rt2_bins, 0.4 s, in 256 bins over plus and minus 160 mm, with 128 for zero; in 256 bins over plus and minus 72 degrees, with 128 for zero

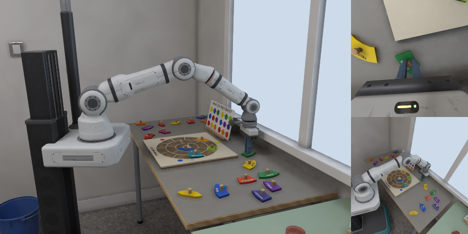R 742 172 22, -1 0 -100, -25 97 0, 13. Base. Camera 482 -1238 575, -6 96 -26, 100 6 -2

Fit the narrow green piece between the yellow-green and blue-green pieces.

0 110 127 157 128 128 128 254 128 128 128
